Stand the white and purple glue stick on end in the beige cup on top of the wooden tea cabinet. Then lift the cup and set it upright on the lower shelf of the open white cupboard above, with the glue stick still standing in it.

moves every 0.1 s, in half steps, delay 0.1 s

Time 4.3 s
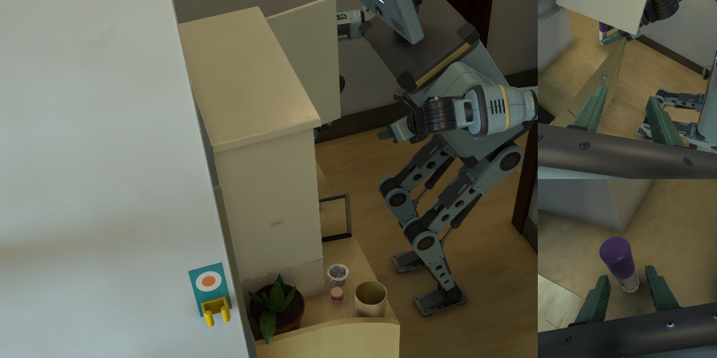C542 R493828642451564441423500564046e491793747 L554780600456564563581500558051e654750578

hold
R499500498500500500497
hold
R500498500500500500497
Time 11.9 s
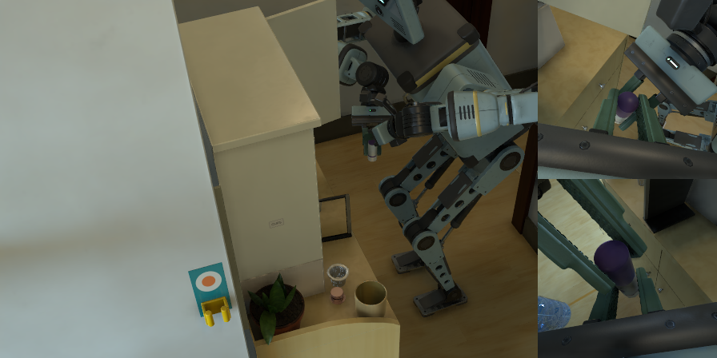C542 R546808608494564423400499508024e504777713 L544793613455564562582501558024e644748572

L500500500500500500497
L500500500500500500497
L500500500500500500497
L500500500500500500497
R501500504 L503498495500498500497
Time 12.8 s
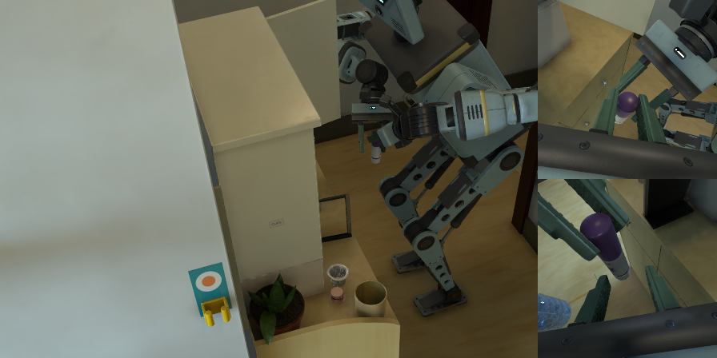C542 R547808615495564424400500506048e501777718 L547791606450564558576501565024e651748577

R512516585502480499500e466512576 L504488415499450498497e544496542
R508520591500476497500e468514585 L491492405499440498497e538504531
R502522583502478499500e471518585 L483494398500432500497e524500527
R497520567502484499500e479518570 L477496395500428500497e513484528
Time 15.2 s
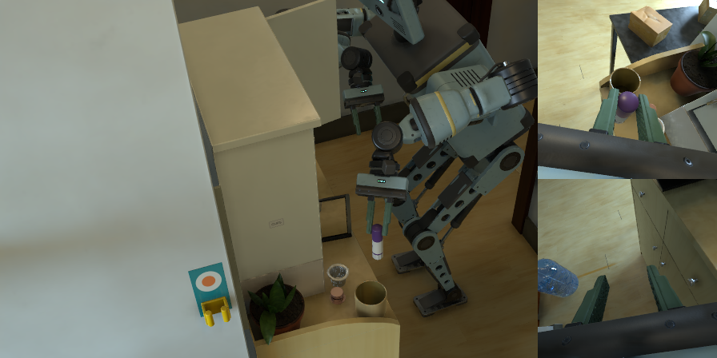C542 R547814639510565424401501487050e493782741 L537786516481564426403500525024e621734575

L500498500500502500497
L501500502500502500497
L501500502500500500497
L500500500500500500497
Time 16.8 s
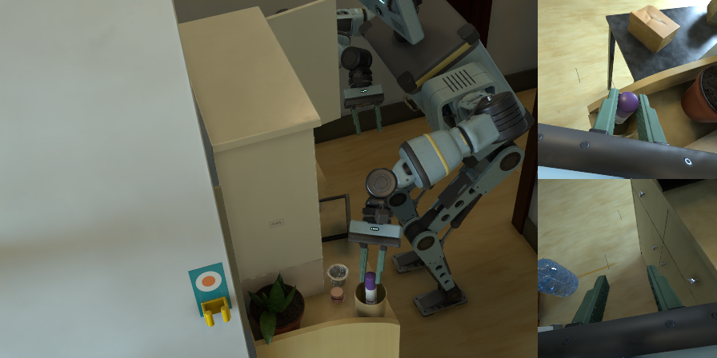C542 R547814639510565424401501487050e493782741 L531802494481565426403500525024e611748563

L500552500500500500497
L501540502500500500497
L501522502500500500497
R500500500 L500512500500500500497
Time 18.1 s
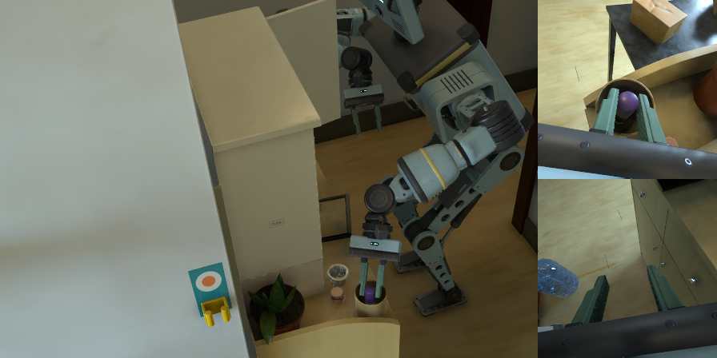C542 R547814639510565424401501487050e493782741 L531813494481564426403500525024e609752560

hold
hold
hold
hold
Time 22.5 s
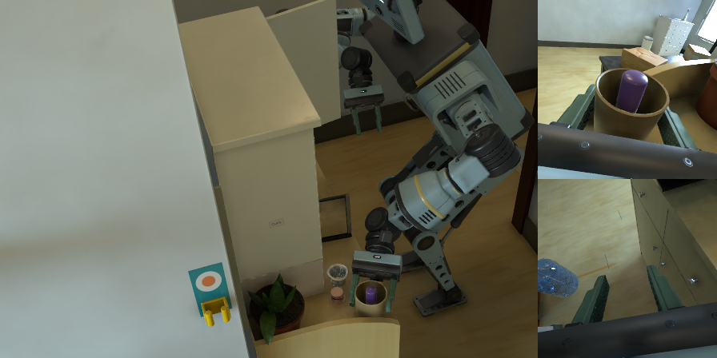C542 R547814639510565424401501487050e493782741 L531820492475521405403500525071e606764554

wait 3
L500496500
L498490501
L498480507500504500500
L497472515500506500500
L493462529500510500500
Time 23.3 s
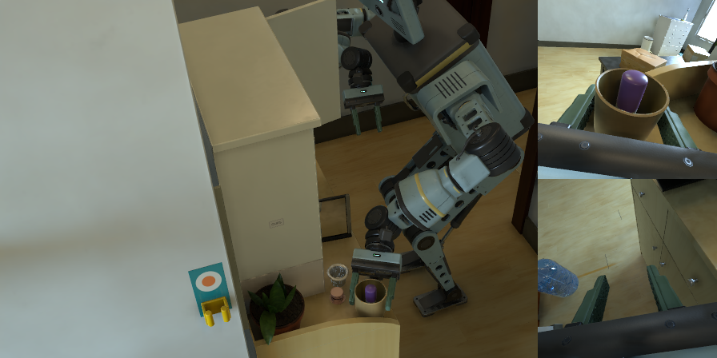C542 R547814639510565424401501487050e493782741 L530818492474522406403500526071e607763555

L487454541500516500500e521464517
L485444555500522500500e529454523
L484436569500526500500e537448530
L479432583500530500500e540446534
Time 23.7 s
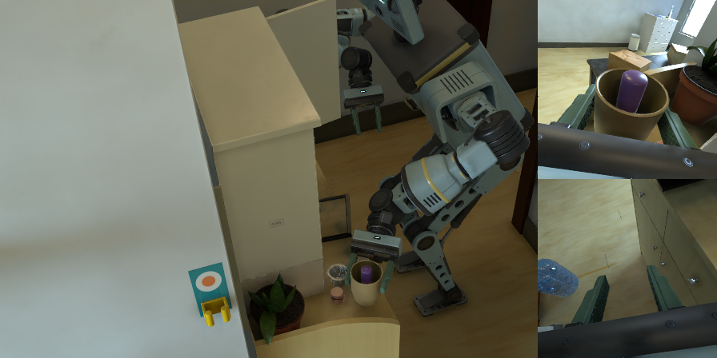C542 R547814639510565424401501487050e493782741 L528809501464521409407500537071e613756558

L475430594500534500500e543448537
L474430602500538500500e547452539
L475436607500540500500e553472532
L472442609500540500500e557500516
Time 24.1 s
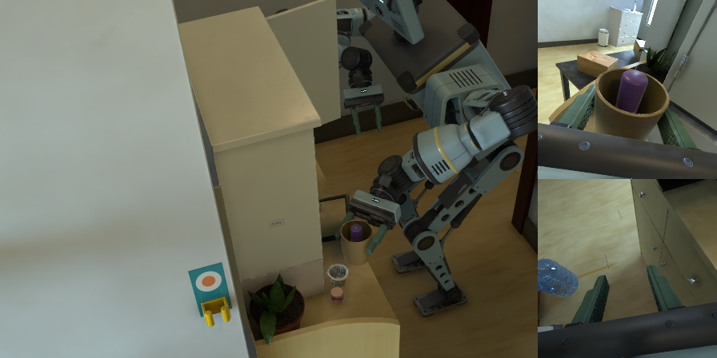C542 R547814639510565424401501487050e493782741 L523792523440521423421500562071e625744567

L468446613500540500500e551522500
L463456617498542501500e538534487
L461466618498542501500e520544477
L456476617500540500500e495532478
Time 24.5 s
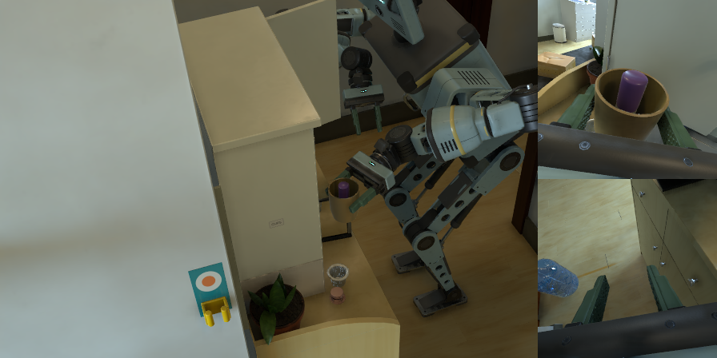C542 R547814639510565424401501487050e493782741 L517783545422521441440500580071e632747567

L451486618501538502500e473510486
L446496615500534500500e453496486
L445502611500532500500e440490489
L448506595501528502500e435486496
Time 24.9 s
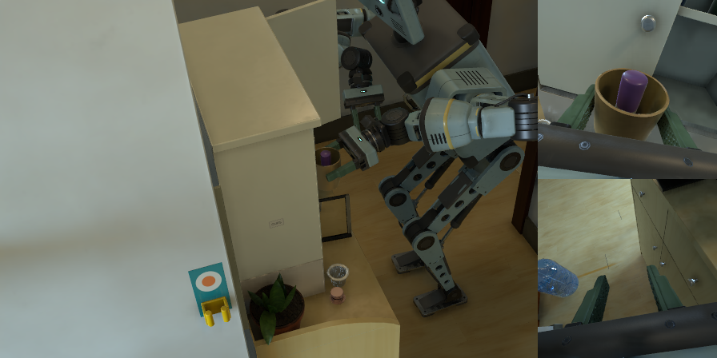C542 R547814639510565424401501487050e493782741 L507779570409521465464501593071e627750564

L451506583501522502500e435484498
L460504565500516500500e441496496
L467504552500512500500e451504493
L478504533501508502500
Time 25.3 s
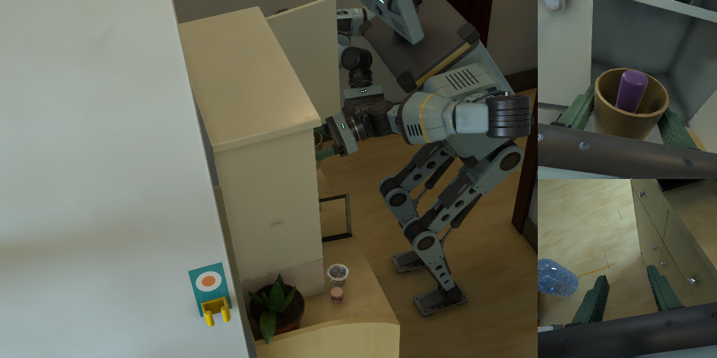C542 R547814639510565424401501487050e493782741 L497780588404521480480501598071e614747563

L485504520
L493502511500502500500
hold
hold
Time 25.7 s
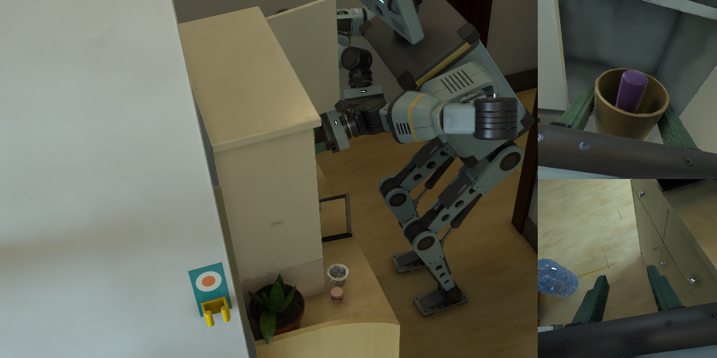C542 R547814639510565424401501487050e493782741 L493781593403521484484500599071e608748563

hold
hold
L493500498
L485500497
L471502495
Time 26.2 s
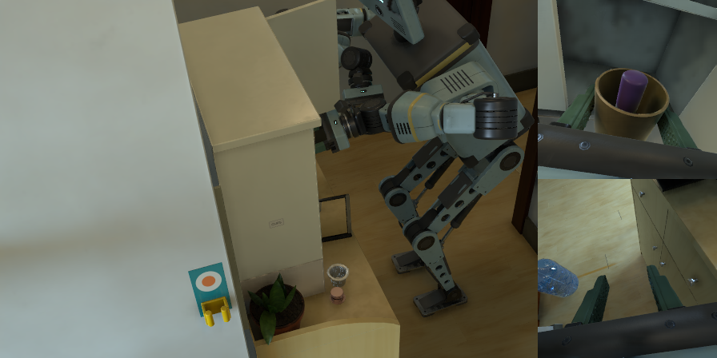C542 R547814639510565424401501487050e493782741 L493781593403521484484500599071e608747563

L459504494
L444506491
L434506488
L426508488e437512504
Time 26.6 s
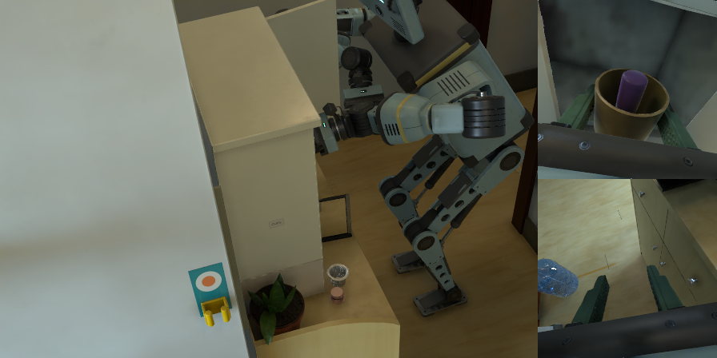C542 R547814639510565424401501487050e493782741 L484782592404521484484501599071e600747564

L426510488e438522499
L433512487e443528497
L446512490e455528495
L462514494e466526496
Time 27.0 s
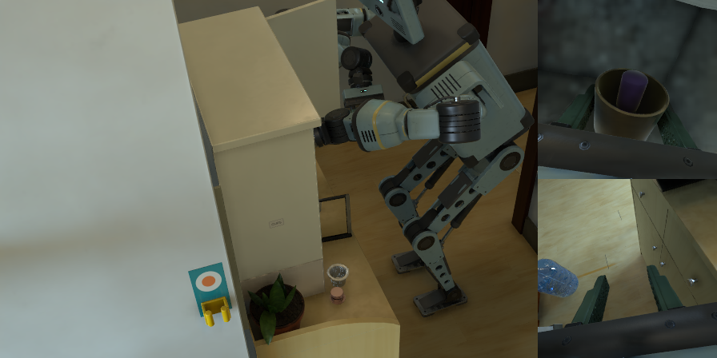C542 R547814639510565424401501488050e493782741 L469784589404521484484501599071e587750564

L476512496e478524495
L488512497
L496508498
L499512498502500499500
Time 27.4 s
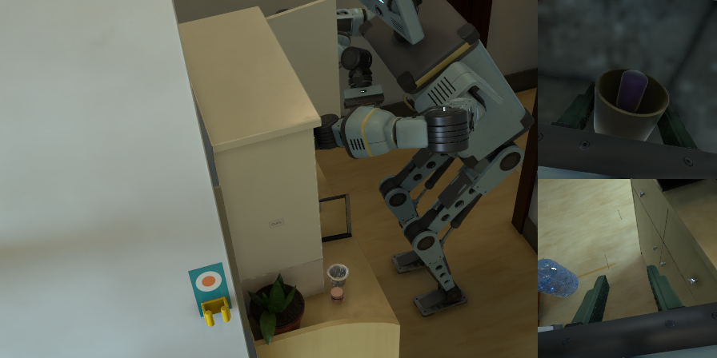C542 R547814639510565424401501487050e493782741 L462786588403520484484500599071e582755563

hold
hold
L499514498500500497519
hold
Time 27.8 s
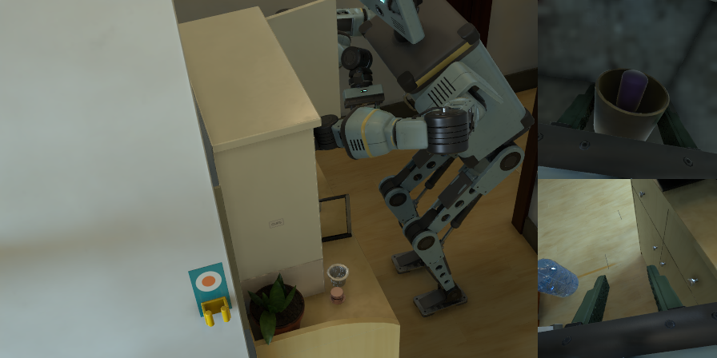C542 R547814639510565424401501487050e493782741 L462786588403520484484500599071e582755563

hold
hold
L507498502
L512498503
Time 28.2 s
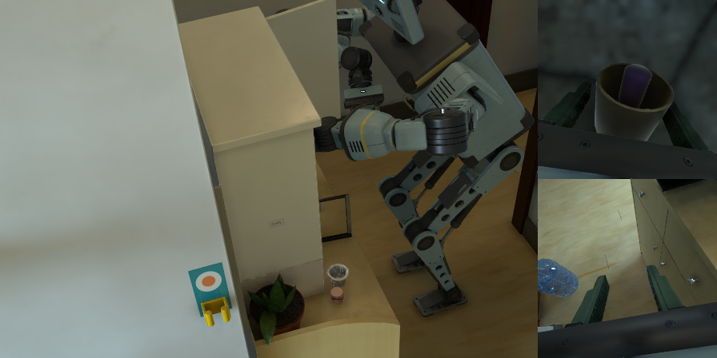C542 R547814639510565424401501487050e493782741 L462788588403521484484500599090e582755563

L527496504
L543494506
L563490508
L580488513
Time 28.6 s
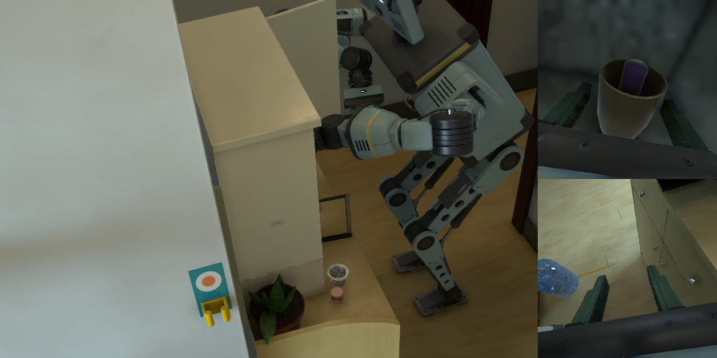C542 R547814639510565424401501487050e493782741 L468787589404521484484500599090e586756561

L587486515e570508482
L585486514e570512485
L570488511
L547492508
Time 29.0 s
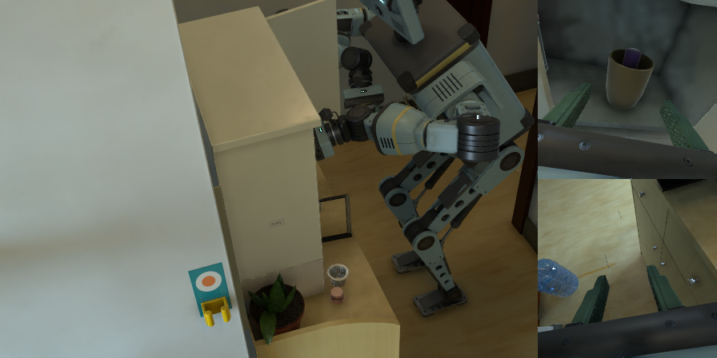C542 R547814639510565424401501487050e493782741 L487784592403521484484500599090e603759557

L525496503
L510500502
hold
hold
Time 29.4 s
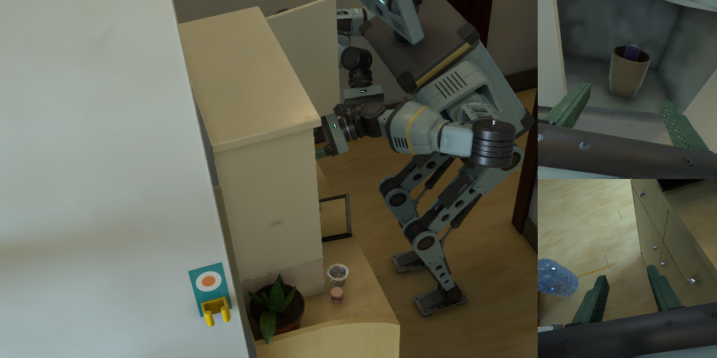C542 R547814639510565424401501487050e493782741 L492783593404521484484500599090e606760556

hold
hold
hold
hold
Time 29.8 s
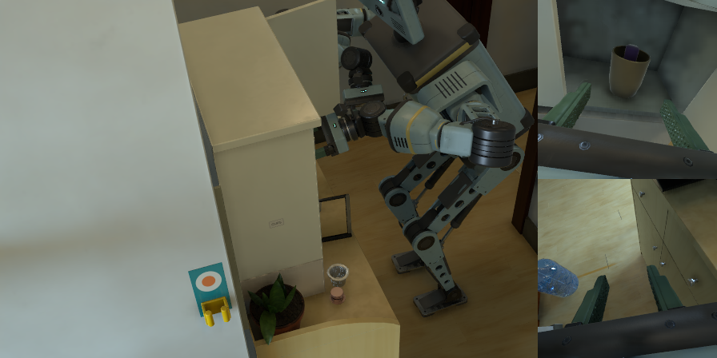C542 R547814639510565424401501487050e493782741 L492783593404521484484500599090e606760556

hold
hold
hold
hold
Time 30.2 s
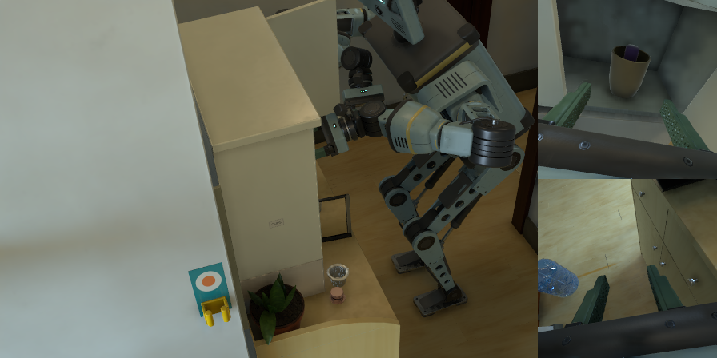C542 R547814639510565424401501487050e493782741 L492783593404521484484500599090e606760556

done
